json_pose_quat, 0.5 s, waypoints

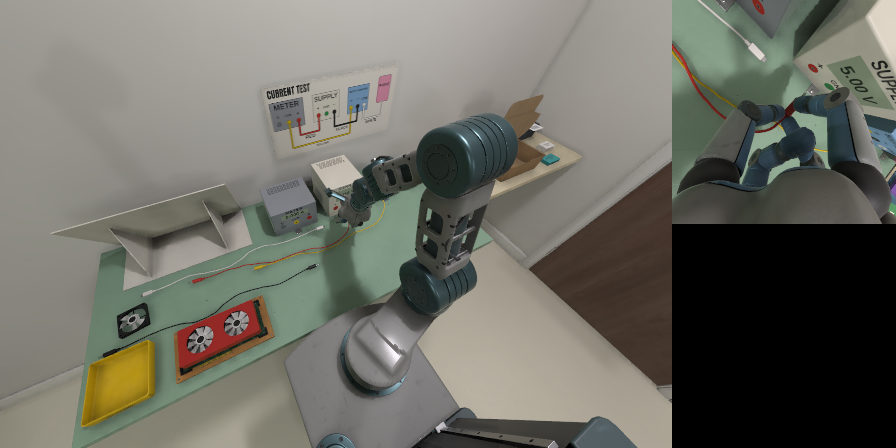R 472 -163 84, 42 -3 -91, -6 -100 0, 1, tips 0 -11 158, 30 0 156, 0 8 156, 23 0 98. Base. Head -28 51. Camera 8 129 737, 55 -29 -78, -46 -89 0
{"arm": {"position": [0.472, -0.163, 0.084], "rotation": [0.007, 0.977, -0.030, 0.213], "gripper": 0.001, "thumb": [0.000, -0.011, 0.158], "index": [0.030, 0.000, 0.156], "middle": [0.000, 0.008, 0.156], "ring": [0.023, 0.000, 0.098]}, "base": [0.000, 0.000, 0.000], "head": [-0.482, 0.897]}

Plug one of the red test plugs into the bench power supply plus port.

{"arm": {"position": [0.494, -0.163, 0.061], "rotation": [0.000, 0.975, 0.000, 0.222], "gripper": 0.000, "thumb": [0.000, 0.002, 0.151], "index": [0.031, 0.000, 0.156], "middle": [0.000, -0.007, 0.147], "ring": [0.023, 0.000, 0.099]}, "head": [-0.480, 0.897]}
